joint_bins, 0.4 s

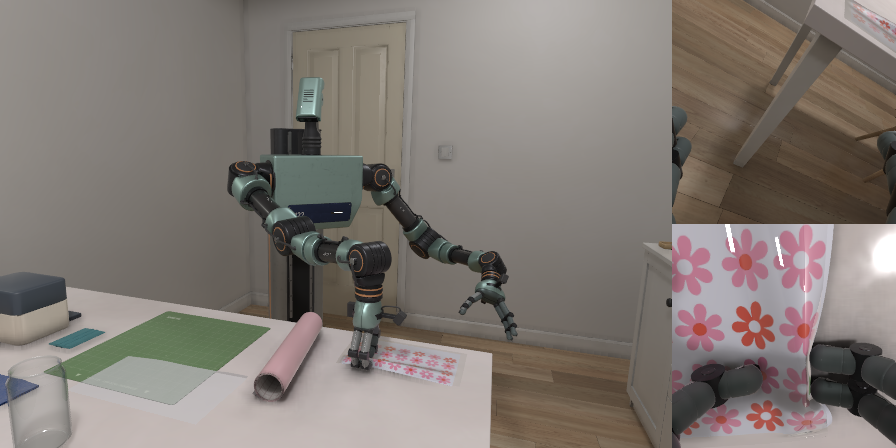R joints 60 -12 36 -6 -96 57, 674 -117 -2, 0 0 -100, 68 -73 0, 28, tips 0 -22 128, 12 23 129, -12 24 129. L joints 4 39 87 92 -55 51, 579 320 -15, 61 -63 -47, -50 -77 40, 126, tips 0 75 145, 12 -74 147, -12 -74 147. Torso joints 558. Camera 1450 -559 458, -89 42 -17, 42 91 1

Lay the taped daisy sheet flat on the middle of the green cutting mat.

128 128 130 128 126 128 43 128 130 128 128 126 128 128 126 128 128 128 128 128 128 128 255 128 128 128 128 128 128 128 128 128 128
